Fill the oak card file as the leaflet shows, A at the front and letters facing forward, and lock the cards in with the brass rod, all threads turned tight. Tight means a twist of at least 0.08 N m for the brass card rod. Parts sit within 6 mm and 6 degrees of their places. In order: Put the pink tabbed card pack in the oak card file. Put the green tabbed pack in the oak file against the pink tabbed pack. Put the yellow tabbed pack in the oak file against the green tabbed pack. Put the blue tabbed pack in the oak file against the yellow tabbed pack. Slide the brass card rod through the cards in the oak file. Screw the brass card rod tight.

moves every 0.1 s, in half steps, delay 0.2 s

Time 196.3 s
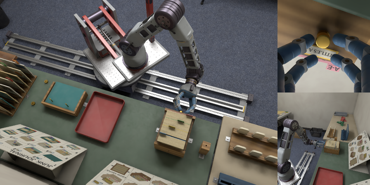C562 R529784366465500406580553470022t519481646i518519646m482518647r482483647e516699448

R501502498510500524500t500504499i500495498m500494498r500506498
R493492501478500440500t500507497i500490496m500489496r500511496
R487488505460500394500t500510496i500487495m500487495r500514494
R484490506456500383500
R484494506455500381500t500509497i500486495m500493497
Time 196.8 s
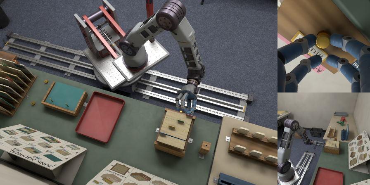C562 R529784366465500406579554470017t519483646i518516645m482507643r482493643e516699448

R482498507457500382500m500494498r500506498
R482504507457500382500
R484508506456500383500
R486512507456500383500
R487514505457500382500t500507497i500488496m500496498r500504498
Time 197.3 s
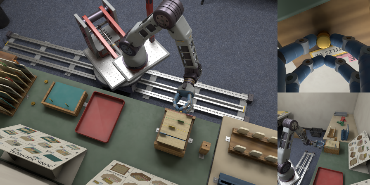C562 R525784368465500406580448470016t518484646i518516646m482507643r482494643e514698449

R490516502457500382500t500506498i500489496m500497499r500503499
R495518502458500389500t500505498i500492497m500498499r500502499
R497512501474500428500t500502500i500497500m500499500r500501500
R497504501492500479500t500499500i500501500m500500499r500500499
R500494500515500541500m500501500r500499500
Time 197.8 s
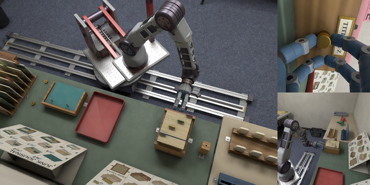C562 R523788369465500406503400499017t518484646i518517646m482507644r482494644e516700447

R503488499534500588500
R508482497542500611500t500499500i500500499m500501500r500499500
R510484496543500618500t500497500i500502500m500503500r500497500
R513488495543500618500t500494500i500505500m500509501r500491501
R516490494543500618500m500511502r500488502
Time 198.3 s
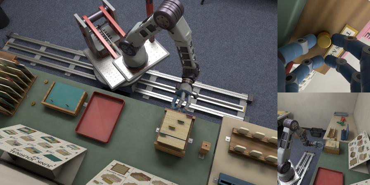C562 R524785368465500406566429475021t518481646i518519646m482509644r482492643e514698448

R518494494543500618500t500498500m500510502r500489502
R518498494543500618500t500501500i500499500m500502502r500498502
R518504494543500618500t500504500i500496500m500498501
R518508494543500618500t500504501m500497501
R516512494543502618500t500504500i500496500m500497500r500503500
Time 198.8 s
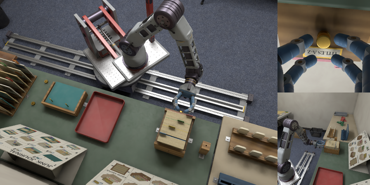C562 R528784367465500406589532467027t518479646i518522646m482518646r482482646e515699448

R510510496539502603500t500504500i500496500
R503502499511500524500t500501500i500496500m500499500
R494492504478500439500t500503499i500497499m500496499r500503499
R487490505459500391500t500506498i500493497m500491497r500508497
R485492504456500383500t500508497i500491496m500490496r500510496
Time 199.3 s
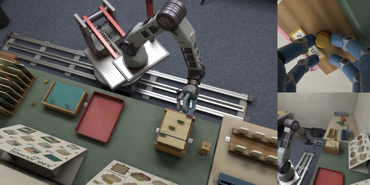C562 R530785366465501406566571475019t519482647i518517646m482515646r482485646e516700448

R482494506456500383500t500508497i500491496m500491496r500509496
R482498506456500383500t500508496i500490496m500494497r500506497
R482502506457500382500t500509497i500489496m500495498r500505498
R484506506455500381500t500509497i500487495m500494498r500506498
R484510506455500381500
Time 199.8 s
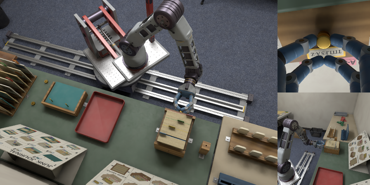C562 R525784367465500406589468466016t518484646i518516645m482506643r482493642e514698449

R487514505456500383500i500487496
R490516502456500383500
R493518501460500390500t500506498i500491497m500496499r500503499
R496512500474500428500t500502500i500497499m500499500r500501500
R497506501488500471500t500499500i500500499m500501500r500499500
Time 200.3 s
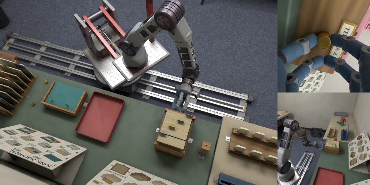C562 R523787368465500406514401495016t519484646i518517646m482506643r482494643e515699447

hold
Rt500499500i500500499
Rt500499500i500501500m500501500r500499500
Rt500497500i500502500m500503500r500497500
R500500500502500505500t500495500i500505500m500509501r500491501
R503494499517500542500i500505501m500512502r500489502
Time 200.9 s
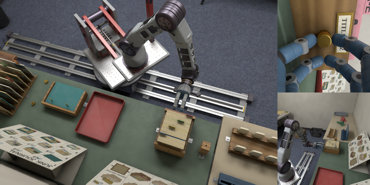C562 R522788369465500406501400500022t519482646i518520645m482508644r482491643e516700447

R504486500533500586500m500511502r500490502
R507482499542500611500i500501501m500507502r500493502
R510484496542500616500i500499500m500504501
R513486495544500617500r500497501
R516490494543500618500i500499500
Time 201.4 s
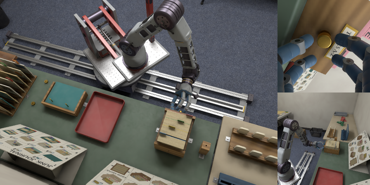C562 R524785368465500406565428476030t519478646i518524646m482521646r482479646e514698448

R516494494543500618500
R518500493543500618500m500499500r500501500
R518502494543500618500t500504500i500496500m500496500r500504500
R518506494543500618500
R515510496543500618500t500504500i500495500m500496500r500504500
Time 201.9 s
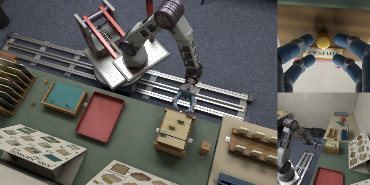C562 R528784366465500406589530467028t519479646i518522646m482521646r482479646e515699448

R512512497541500609500t500504500i500496500m500496500r500504500
R503504499514500534500t500501500i500499500m500499500r500501500
R493494501480500446500t500503498i500495498m500495498r500505498
R488490503460500394500t500507497i500490496m500491496r500510496
R485490504456500383500t500509496i500487495m500488495r500512495
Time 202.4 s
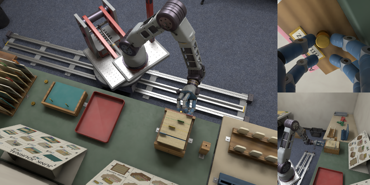C562 R530785366465500406565572476019t519482646i518517646m482516646r482484646e517700448

R484494506457500382500t500509497i500489496
R482498507457500382500t500510497i500488496m500494498r500506498
R482502507457500382500
R484506506456500383500i500487495
R485510504456500383500t500508497i500486495
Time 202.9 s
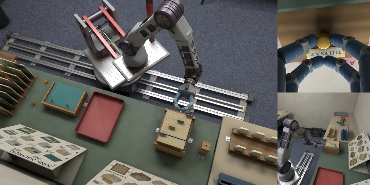C562 R526784367465500406589470467016t519484646i518516646m482506642r482494642e514698449

R487514505457500382500
R490516504457500382500
R492518503459500387500t500506498i500489496m500497499r500503499
R495514502472500423500t500502499i500496499m500499500r500501500
R497506501490502472500t500499500i500500499m500501500r500499500
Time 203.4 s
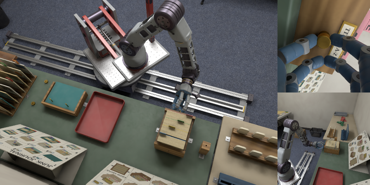C562 R523787368465500406515401494016t519484646i518517646m482507642r482494642e515699447

R500496500513502536500i500500499
R501488498531500585500t500499500i500500499m500501500r500499500
R505484498542500611500t500499500m500501500r500499500
R510484498544500617500t500497500i500501500m500503500r500497500
R515488496545500619500t500496500i500504500m500504500r500496500
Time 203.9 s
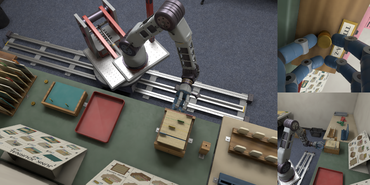C562 R523786368465500406548414482020t519483646i518519646m482508643r482492643e515699448

R516490494545500619500t500497500
R518494493543500618500m500506501r500494501
R518498494544500617500t500499501i500500501m500508503r500492503
R518502494543500618500t500499501i500500501m500508503r500491503
R516506494543500618500t500500501i500500501m500504503r500496503
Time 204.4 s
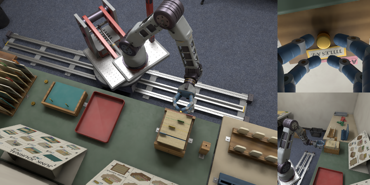C562 R527784367465500406593508465028t519479646i518523646m482515644r482485644e515698448

R516512494543500618500t500504500i500497500m500499501r500502501
R513514495544500617500t500506500i500495500m500497501r500503501
R508516497544500617500i500495500m500496500r500504500
R505516498541500609500t500500499i500495500r500502500
R503506499513500536500t500504499i500497499m500497499r500504499
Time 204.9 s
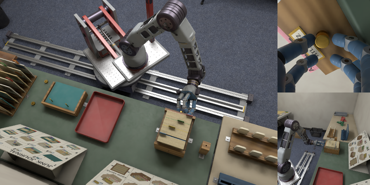C562 R530786366465500406534593487021t519482647i518519647m482517647r482483647e518701447

R497492501480500446500t500508497i500493497m500492497r500508497
R492484503460500394500t500512496i500488495m500488495r500513495
R490484504456500383500t500512495m500489495r500511495
R487488505456500383500t500512496i500488495m500493497
R484492506456500383500t500511497i500489496m500496499r500504499
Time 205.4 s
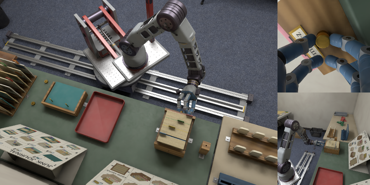C562 R530785366465500406565572476016t519483646i518516646m482507643r482494643e517700447

R484496506457500382500t500510497m500497500r500503500
R484500506457500382500t500507498i500493498m500500501r500500501
R484502506456500383500t500504498i500496499m500503501r500497501
R484504506458500389500t500503499i500497499m500504501r500496501
R488502503471500425500
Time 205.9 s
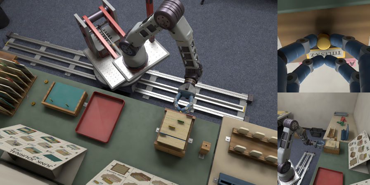C562 R526784367465500406589471466016t518484647i518517646m482508644r482493644e515698448

R495500502488500467500t500502499i500497499m500503501r500497501
Rm500503501r500497501
R500500500i499496499m500501501r500499501
Rt500504498i499492497m500498499r500502499
Rt500508498i499487496m500492497r500508497
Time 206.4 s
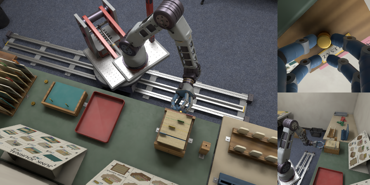C562 R524785368465500406574439472018t518484646i518518646m482512645r482488646e514698448

R500500500498500499500t501510496i499483493m500489495r500511495
R497502501495500487500
R496504500490500472500t500511496i499483493m500493497r500507497
R495504502486500461500i499483493
R495506502486500461500t500512496i499481493m500492497r500508497
R497502501489500474500t501514495i499478491m500489495r500511495
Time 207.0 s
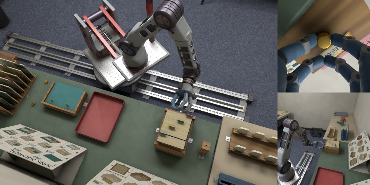C562 R524785368465500406565428475016t518485646i518517646m482506643r482494643e514698448

R497500501t501516493i499475489m500486493r500514493
Rt501518492i499472486m500483491r500517491
Rt500521490i499469484m500480489r500520489
Rt500518492i499473487m500483491r500517490
Rt500507497i500489496m500493497r500507497
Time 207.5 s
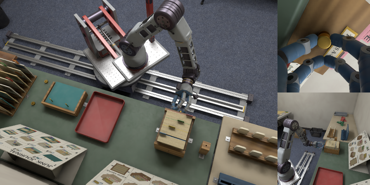C562 R523786368465500406554418480018t518484647i518518646m482507643r482494644e515699448

Rt500499500i500501500m500501500r500499500
hold
Rt500499500m500501500r500499500
R498500499499500497500t500499500i500500499m500501500
R500500500t500497500i500502500m500502500r500498500
R501500503500500500500t500494500i500506500m500509501r500491501
R504500510501500503500t500491500i500511500m500514502r500485502
R508500521i500508500m500515502r500485502
R512500533t500501500i500500501m500506502r500493502
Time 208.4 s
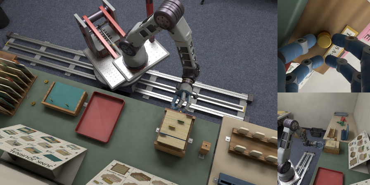C562 R523785369465500406553418480027t518479647i518522646m482513644r482488644e515698448

R517496546t500500499i500500501m500505501r500495501
R521492557t500496500i500503500m500506501r500493501
R522484560t500491500i500508499m500510500r500490500
R520480556t500490500i500510499m500511500r500489500
R516482544t500489500i500511500m500512500r500488500
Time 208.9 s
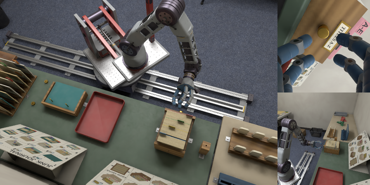C562 R528784380465500406554418480040t518473647i518529647m482526646r482474647e516697456

R511486531t500489500i500511500m500512500r500488500
R506490516t500490500i500510500m500511500r500490500
Rt500494500i500506500m500507500
Ri500502500
Rr500498500
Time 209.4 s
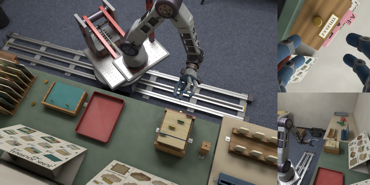C562 R531780388465500406554418480072t518456647i518544646m482543647r482457647e515695462

hold
hold
hold
hold
hold
